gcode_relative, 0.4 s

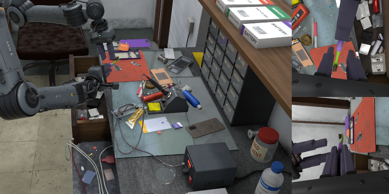R 401 36 111, 48 87 -12, 16 -22 -96, 9. L 407 77 146, 23 -12 -97, -86 43 -26, 30. Base. Camera 273 -1177 902, 19 77 -61, 98 -19 7

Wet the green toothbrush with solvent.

T1 G91 G1 X-13.3 Y-64.3 Z14.8 A7.9 B19.7 C-6.5 S0.0
T2 G91 G1 X-13.8 Y42.1 Z63.6
